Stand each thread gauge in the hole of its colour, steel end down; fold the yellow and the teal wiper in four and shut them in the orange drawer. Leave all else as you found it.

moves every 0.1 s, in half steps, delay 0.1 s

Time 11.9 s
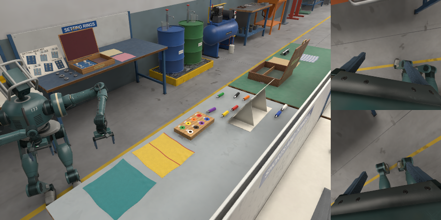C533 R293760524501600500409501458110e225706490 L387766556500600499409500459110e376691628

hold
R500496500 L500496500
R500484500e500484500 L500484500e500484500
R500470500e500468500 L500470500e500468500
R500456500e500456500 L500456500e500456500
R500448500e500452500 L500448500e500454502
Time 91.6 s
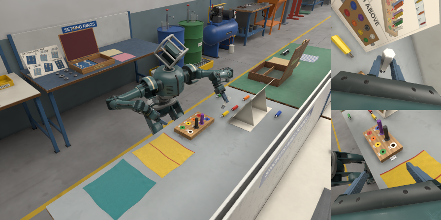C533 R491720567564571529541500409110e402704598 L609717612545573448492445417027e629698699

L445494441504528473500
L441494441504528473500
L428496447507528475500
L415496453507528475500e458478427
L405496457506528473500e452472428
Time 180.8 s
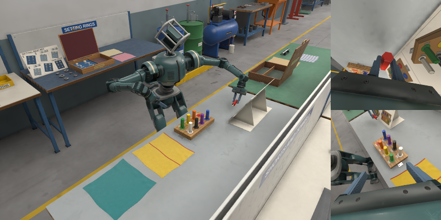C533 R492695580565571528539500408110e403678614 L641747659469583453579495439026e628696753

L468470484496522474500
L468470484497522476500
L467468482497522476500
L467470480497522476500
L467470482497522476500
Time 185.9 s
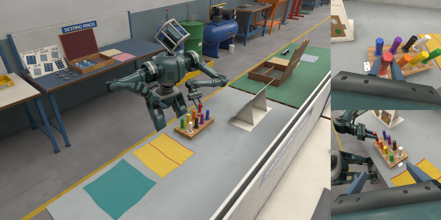C533 R491695580565571528539500408110e403678614 L563735624533559426408501460026e616710687

L500506500
L500508500
L500508500
L500508500
L500510500
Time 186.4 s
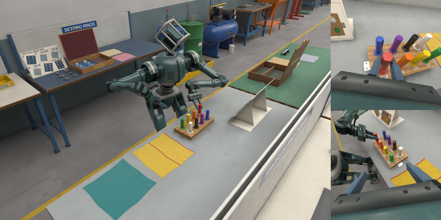C533 R491695580565571528539500408110e403678614 L563737624533559426408501460026e616710687

L500512500
L500514500
L500516500
L500516500
L500514502
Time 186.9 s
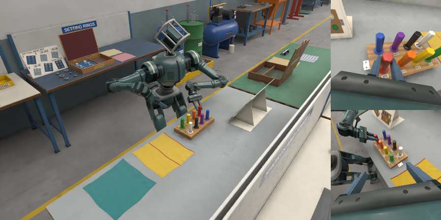C533 R491695580565571528539500408110e403678614 L563741624533559426408501460026e616712688

hold
L500502500
hold
hold
L500500500500500500520
hold
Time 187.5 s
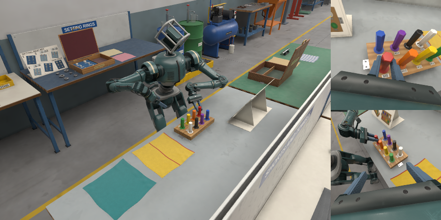C533 R491695580565571528539500408110e403678614 L563742624533559426408501460026e616713689

hold
hold
hold
hold
hold
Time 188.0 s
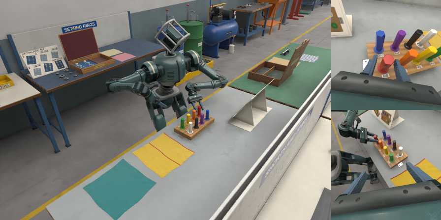C533 R491695580565571528539500408110e403678614 L563742624533559426408501460046e616713689

hold
L499474504e501484490
L497446506e502474484
L497432508e501472482
L499436506502498502500e499476480
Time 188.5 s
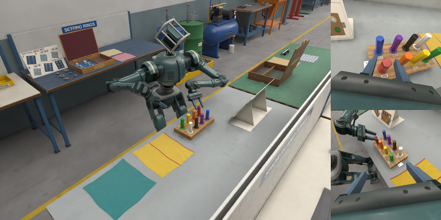C533 R491695580565571528539500408110e403678614 L563735625533559426408501460046e616710687

L505438489511496507500e497472476
L512440472522492511500e496464472
L517440463527490517500e500442470
L521444463529490518500e509422475
L530464472529490518500e519422493
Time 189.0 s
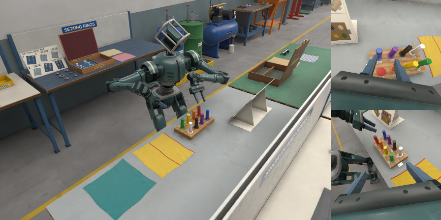C533 R491695580565571528539500408110e403678614 L565719620531572438411499455046e616701681

L545482478529490516500e524434511
L554494484527490517500e523460521
L556494484527490518500e517478518
L554494482527490518500
L554494482529490516500
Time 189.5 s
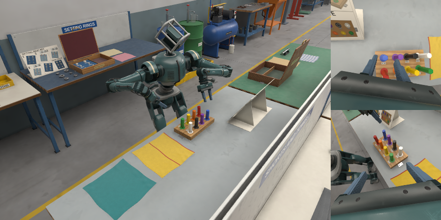C533 R491695580565571528539500408110e403678614 L578715615522589460416497446046e621687683

L554494482529490516500e502480500
L554492482529490516500e502464498
L554492482527488517500e497466492
L552490483527490517500e492470487
Re500498500 L550492485527490517500e487468482
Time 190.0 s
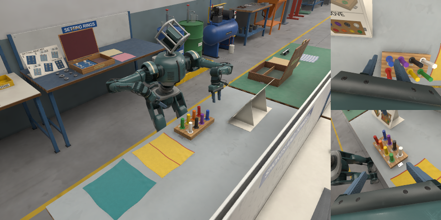C533 R492695580565571528539500408110e403678614 L592713611509598485422498438046e621681682

L548492485526490515500e483470480
L533494489516494510500e488486486
hold
hold
hold
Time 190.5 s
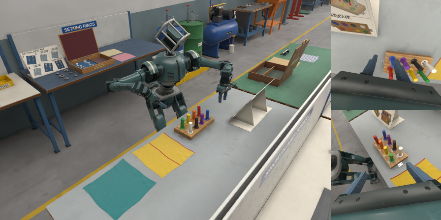C533 R492695580565571528539500408110e403678614 L600711608500600500425499434046e618676679

hold
B500499500
B501497500
B501494500
B502491501
B502488501
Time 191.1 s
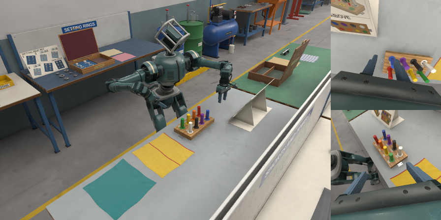C533 R491695580565571528539500408110e402678613 L599711608500600499425500434046e618676678

B503485501
B504483501
B504481502
B504479502
B505476502
